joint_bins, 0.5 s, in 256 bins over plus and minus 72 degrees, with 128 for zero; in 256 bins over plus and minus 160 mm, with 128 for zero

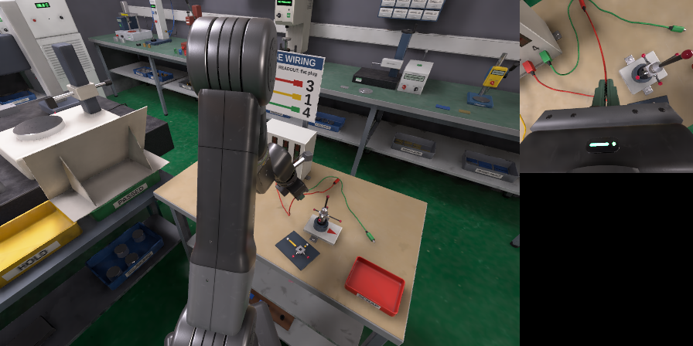R joints 30 35 113 -65 25 106, 421 -340 102, 11 -50 -86, -98 -22 0, 3. Torso joints 479. Base. Camera -88 -28 681, 73 -24 -64, -31 -95 0

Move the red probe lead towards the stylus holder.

122 138 139 89 128 182 0 128 128 128 128
